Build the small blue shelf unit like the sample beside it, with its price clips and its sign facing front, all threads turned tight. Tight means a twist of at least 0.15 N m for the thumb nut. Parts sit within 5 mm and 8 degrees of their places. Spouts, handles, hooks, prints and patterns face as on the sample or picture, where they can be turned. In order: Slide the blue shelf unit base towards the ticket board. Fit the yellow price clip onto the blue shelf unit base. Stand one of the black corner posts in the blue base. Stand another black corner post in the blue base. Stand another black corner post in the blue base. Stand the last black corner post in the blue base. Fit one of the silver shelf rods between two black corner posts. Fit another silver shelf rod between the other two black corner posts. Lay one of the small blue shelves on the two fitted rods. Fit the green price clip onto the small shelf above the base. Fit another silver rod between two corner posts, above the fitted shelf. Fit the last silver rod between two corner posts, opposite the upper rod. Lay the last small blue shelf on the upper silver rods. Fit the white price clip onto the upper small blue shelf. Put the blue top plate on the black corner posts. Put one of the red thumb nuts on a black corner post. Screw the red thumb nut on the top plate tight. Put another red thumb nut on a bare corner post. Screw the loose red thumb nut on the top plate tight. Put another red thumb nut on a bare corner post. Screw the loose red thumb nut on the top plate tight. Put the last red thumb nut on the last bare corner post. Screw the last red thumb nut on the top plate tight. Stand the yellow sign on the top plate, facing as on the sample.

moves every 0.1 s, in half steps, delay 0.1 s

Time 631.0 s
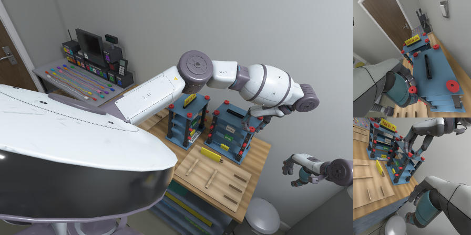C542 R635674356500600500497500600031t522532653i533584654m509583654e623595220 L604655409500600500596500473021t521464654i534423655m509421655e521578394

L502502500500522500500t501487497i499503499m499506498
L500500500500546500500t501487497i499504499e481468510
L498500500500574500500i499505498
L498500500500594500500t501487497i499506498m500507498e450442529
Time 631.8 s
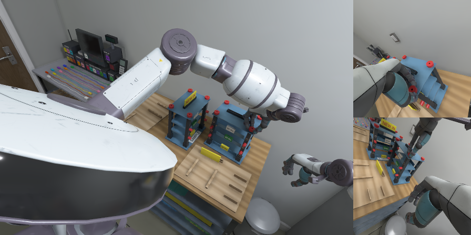C542 R635674356500600501497500600031t522532653i533584654m509583654e623595220 L604655409499600499528500404018t522461654i534423655m509422655e508565403

L500500502499606498500
L498500500497606497500e403500561
L498500500497606497500
L500500500497602497500e407520554
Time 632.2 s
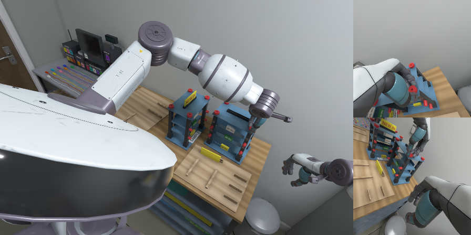C542 R635674356500600500497500600031t522532653i533584654m509583654e623595220 L604655409499600500451499413018t522461654i534423655m509422655e488564417

L500500502497592497500
L500500502496580499500
L500500502496574499500e454532528
L502500500496568499500
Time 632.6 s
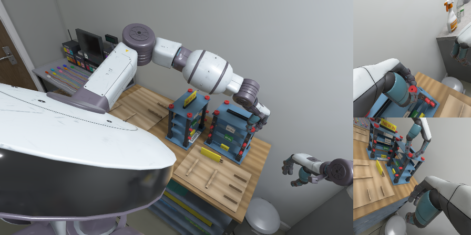C542 R635674356500600500497500600031t522532653i533583654m509583654e623595220 L603654409499600500408499460018t521461654i534423655m509422655e472569426

L502500500496562499500
L502500500496560499500
L502500499496562499500e491594522
L502500499498564500500e499622520
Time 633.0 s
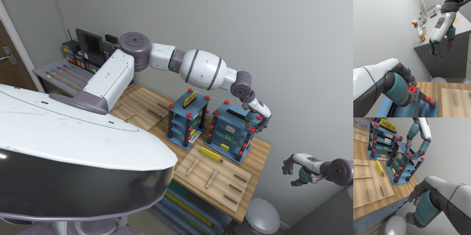C542 R635674356500600500497500600031t522532653i533584654m509583654e623595220 L603654409499600500400499506018t521461654i534423655m509422655e467578430

L502500499498568500500e517632508
L502500499498572500500e536628494
L502500499498576501500e558620479
L503500497498586501500t500485496m500506498e585608461
